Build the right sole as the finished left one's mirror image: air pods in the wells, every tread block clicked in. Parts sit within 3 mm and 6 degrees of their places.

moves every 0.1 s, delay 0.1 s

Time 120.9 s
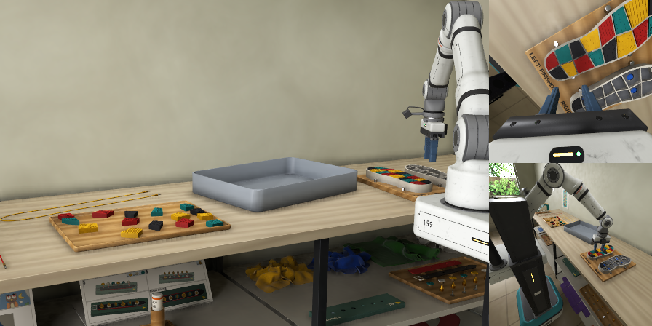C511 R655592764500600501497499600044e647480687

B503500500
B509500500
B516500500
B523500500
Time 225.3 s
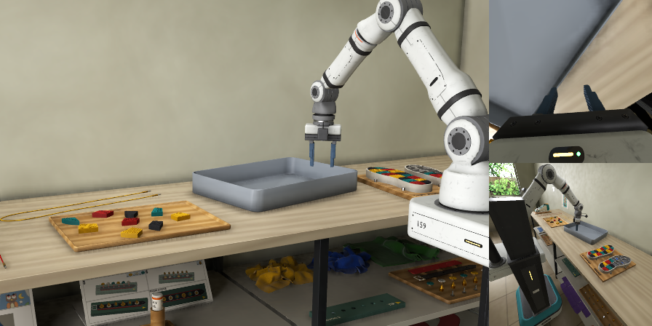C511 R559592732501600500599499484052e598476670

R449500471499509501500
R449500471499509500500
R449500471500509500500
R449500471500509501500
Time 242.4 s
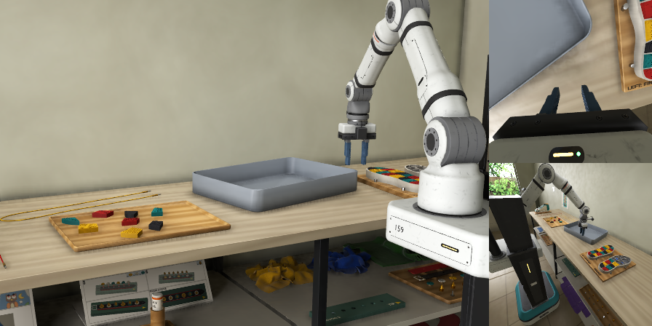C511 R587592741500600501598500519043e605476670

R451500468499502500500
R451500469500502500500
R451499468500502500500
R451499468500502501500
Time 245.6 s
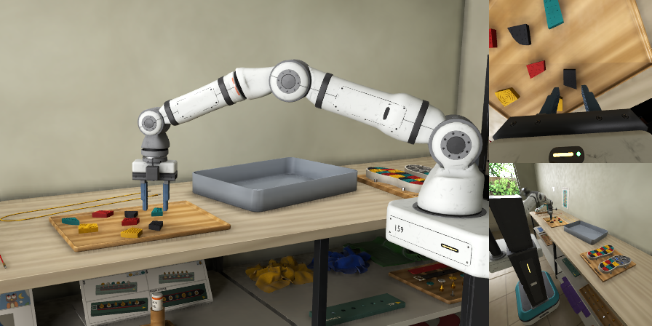C511 R442607649500600500600500496043e528518627

R500503500
hold
hold
R499507500
R499514500499501500500
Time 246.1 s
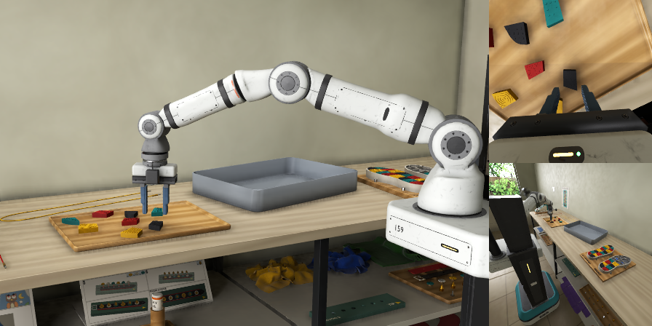C511 R442609649500600500600500496043e527519627

R499518500
R500516501
R500512500
R500508500
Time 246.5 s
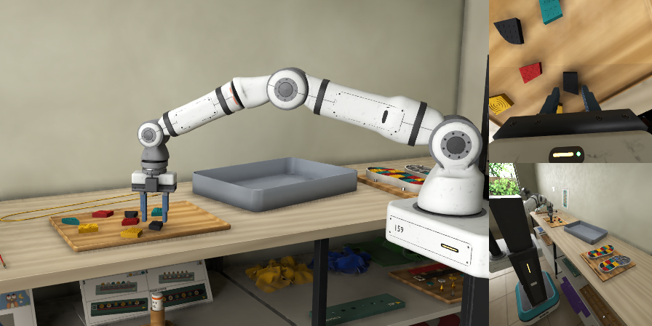C511 R441615649500600499600500496043e526524628

hold
hold
hold
R500500500500500500485
hold
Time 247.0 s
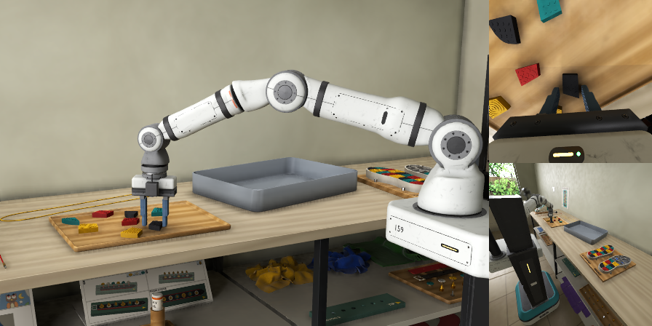C511 R441617649500600500600500496043e526525628

hold
hold
hold
R500500500500500500495
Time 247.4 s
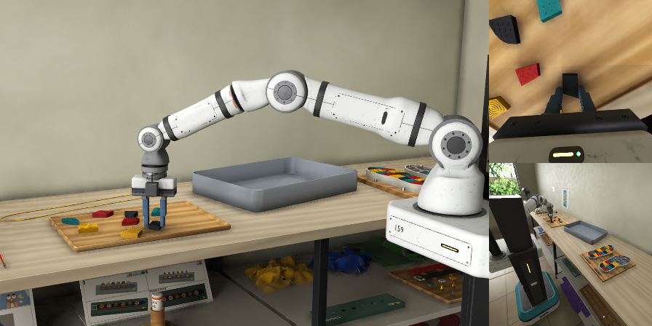C511 R441617649500600500600500496031e526525628

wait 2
R501488501
R502475502500499500500
R507461505501495500500
R513456508501490500500
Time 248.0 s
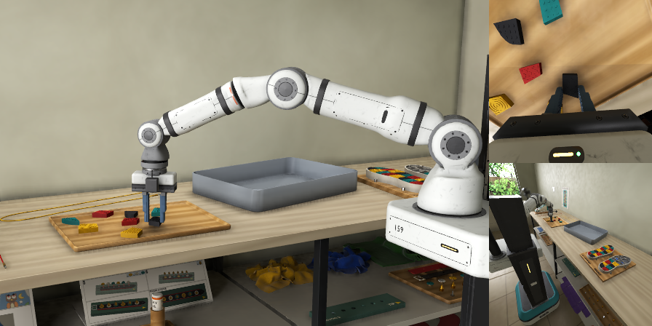C511 R441613649500600500600500496030e527522628

R521456515500485500500
R529463521500482499500
R536476526500481499500
R537486526500482499500
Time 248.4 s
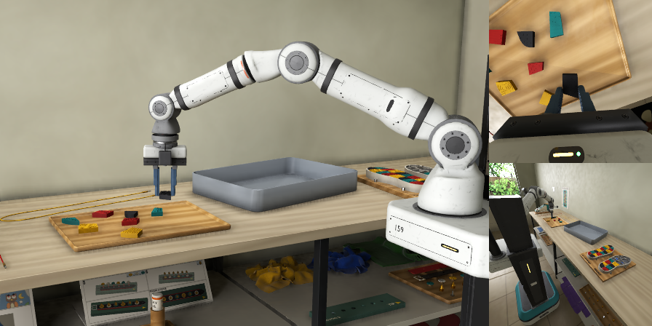C511 R449596655499600500599501515030e534506630

R526494517500488500500
R510498507500495500500
hold
hold
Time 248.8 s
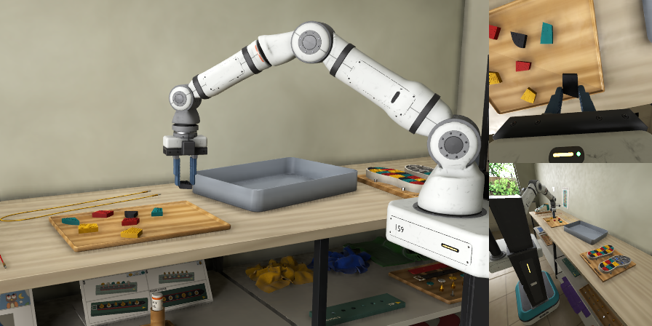C511 R460592662500600500595500533030e540496633

B499500500
B492500500
B479500500
B467500501
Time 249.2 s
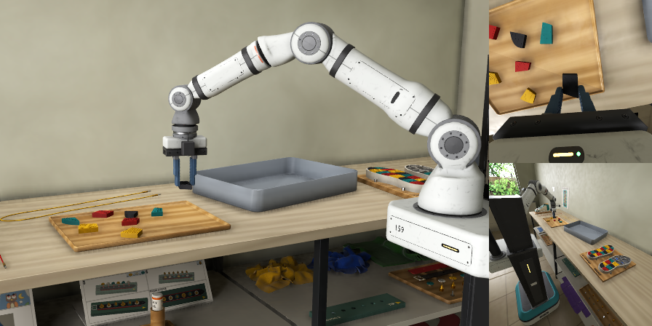C511 R461593663500600500595500533030e544497635

B460500501
B458500501
B463500501
B475500501
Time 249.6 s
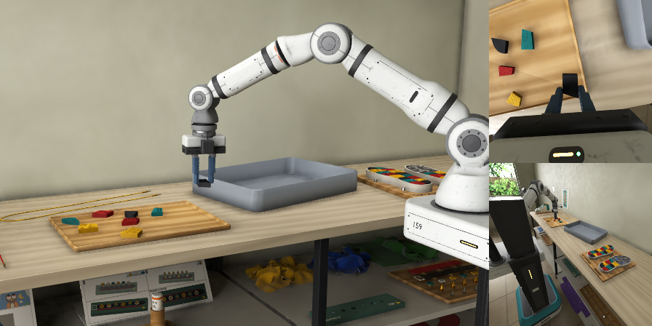C511 R474592670500600500595500532030e555496641

R499500499
hold
hold
hold
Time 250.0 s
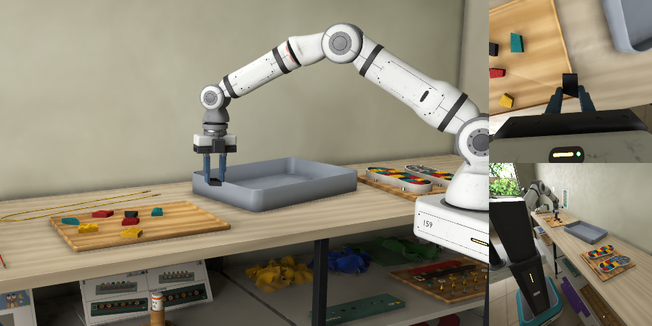C511 R479592673500600500595500532030e560496644

hold
hold
R508500506 B500500500
R518499513500499500500
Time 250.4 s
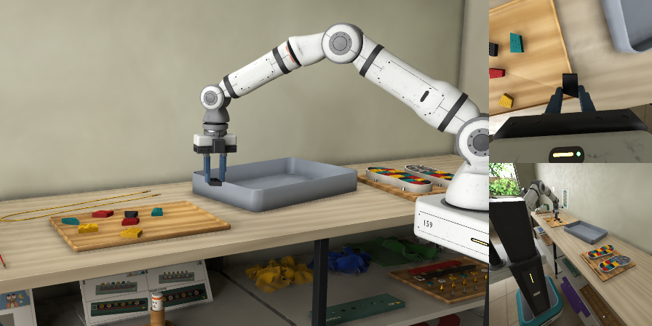C511 R480592673500600500595500532030e560496644

R529499521500496500500
R537499526500493500500
R543500530500490500500
R546499533500488500500
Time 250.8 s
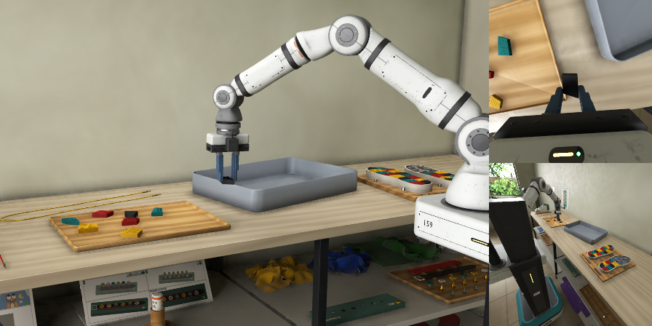C511 R492592682500600500592501539030e569488649

R547500533501487499500
R547500533501486499500
R547499533501486499500
R547499534500487500500
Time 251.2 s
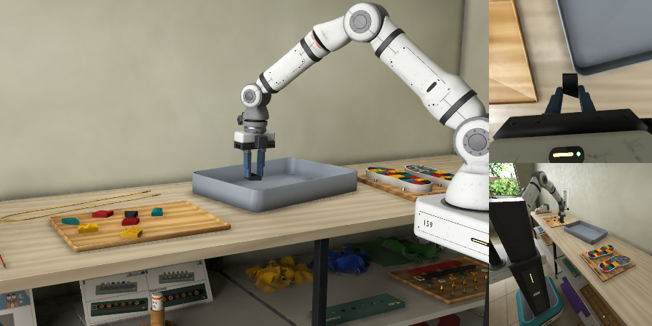C511 R509592693500600500584500554030e577482653

R547500534500487499500
R547500534500487499500
R547500533501487499500
R547499533501487500500
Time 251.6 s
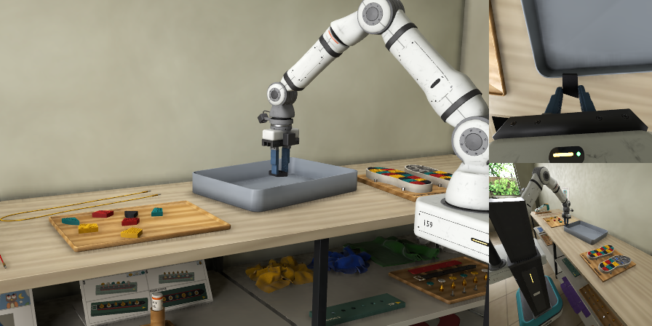C511 R529592707500600500573500569030e587478659

R548500533500487500500
R547500534500487500500
R547500534501486499500
R547499533501486499500
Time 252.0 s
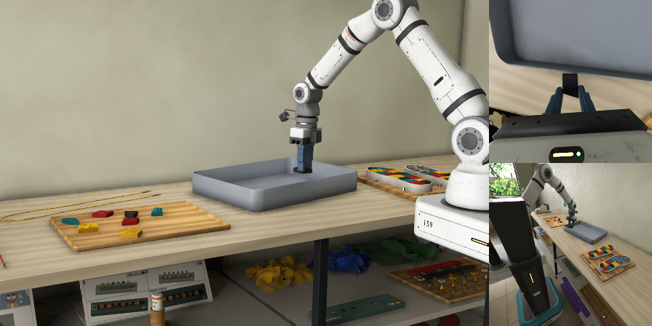C511 R549592720499600499559501581030e596475665

R547500533500487499500
R547500533500487500500
R547500533500487500500
R547500533501487499500
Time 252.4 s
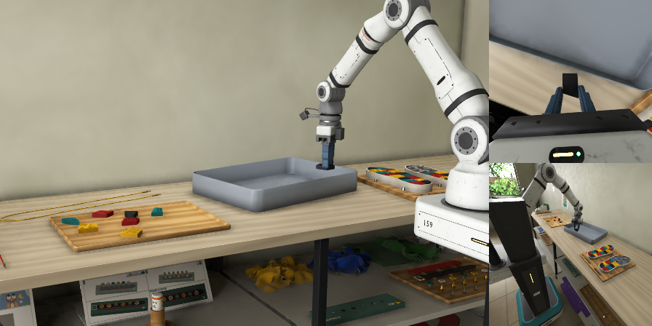C511 R568592734500600499542501591030e606475672

R547500534501487499500
R547500534501486499500
R548499533500486500500
R547499533500487500500
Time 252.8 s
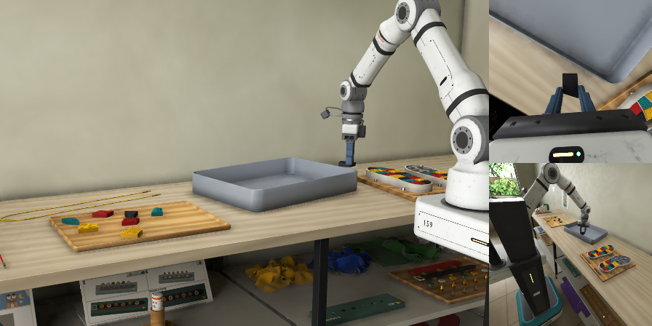C511 R588592747500600500523500597030e615476678

R547500533500487500500
R547500533501487499500
R547500533501487499500
R547499533501487499500
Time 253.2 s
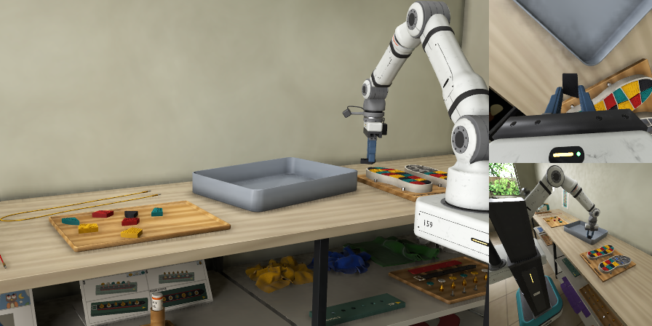C511 R610592762500600500502500600030e626482687

R547500533500486500500
R547500533500486500500
R547500534501487500500
R547500534501487499500
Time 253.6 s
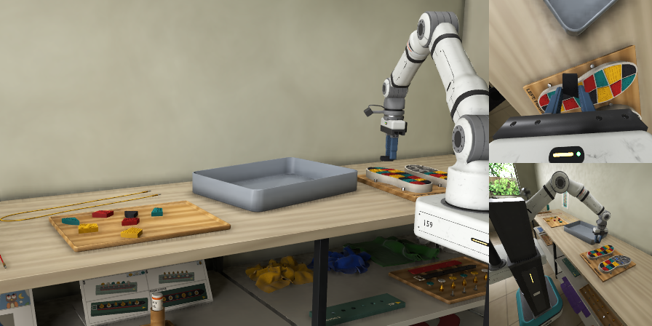C511 R627592774500600499485501599030e633487693

R547500533501487499500
R547502533500487499500
R547506533500487500500
R545510532501487500500
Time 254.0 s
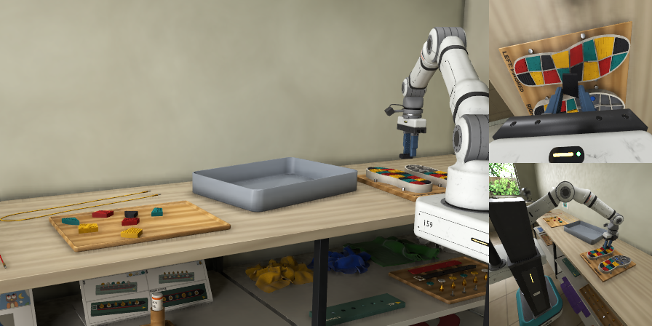C511 R647592788500600500467501594030e643498701

R537516526501487500500
R527519519501487500500
R516520512500490499500
R508517507500493499500
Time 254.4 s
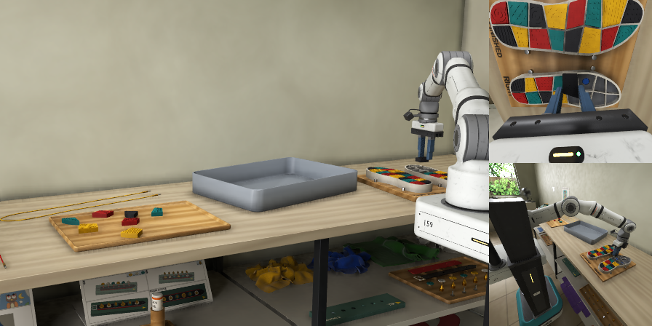C511 R662598798500600500450500586030e651515709

R503513502500495500500
R501508500
R500503500501499500500
hold
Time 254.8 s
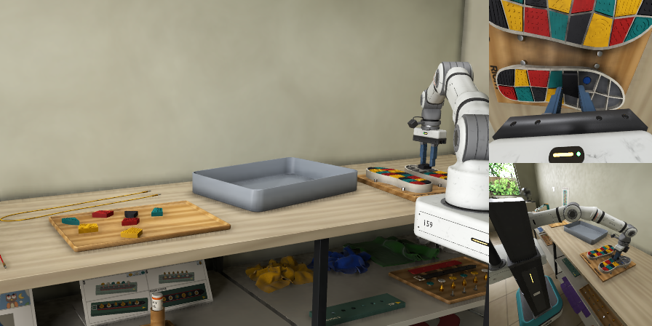C511 R665604800500600499443500582030e652521711

hold
hold
R500503500500501500500
R500506501
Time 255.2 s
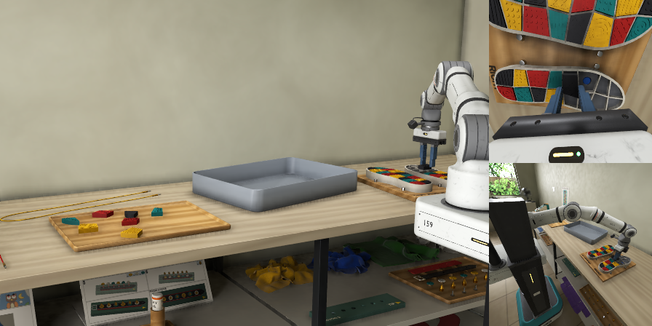C511 R665604800500600500443500582030e652520711

R500507501
R500506500
R499506499
R499506500
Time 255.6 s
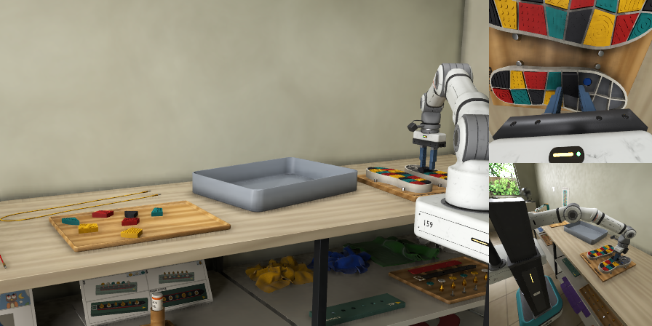C511 R665607800500600500443500582031e652522711

R500504500
hold
R500500500
hold
R500500500500500500510
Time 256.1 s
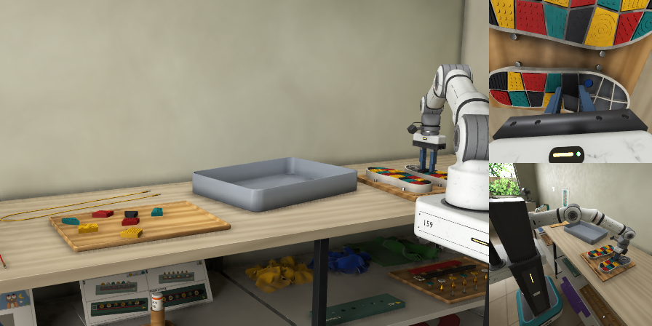C511 R665608800500600500443500582031e652523712

R500499500500500500506
hold
hold
R499500499
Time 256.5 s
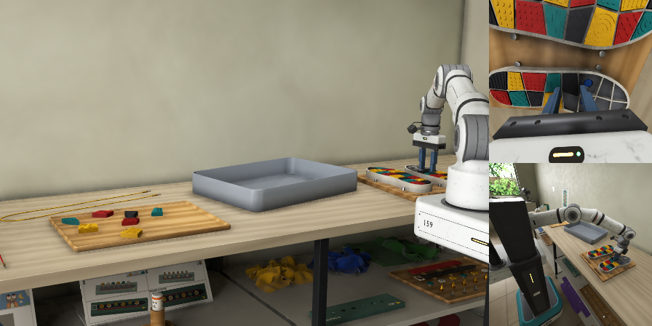C511 R665608800500600500443500582037e652523712

R495498497
R492497495
R493497496
hold
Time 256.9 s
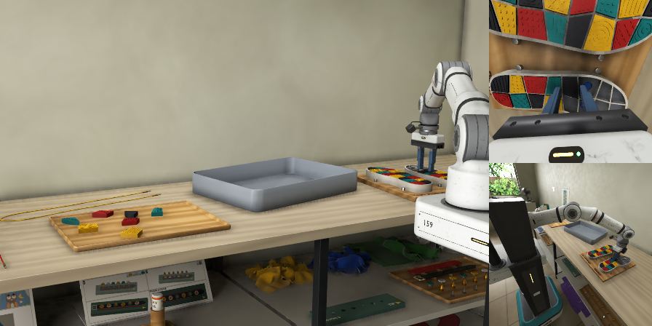C511 R662608799500600500443500582037e651520711

hold
hold
R500500500500500500476
R499500500
R499503500
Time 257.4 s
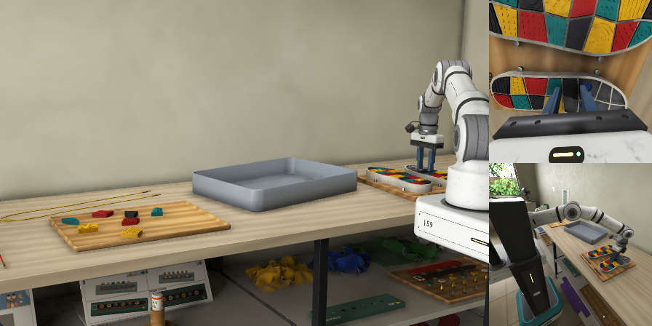C511 R662608799500600500443500582037e651520711

R499506500
R500510500
R500514500
R500515501
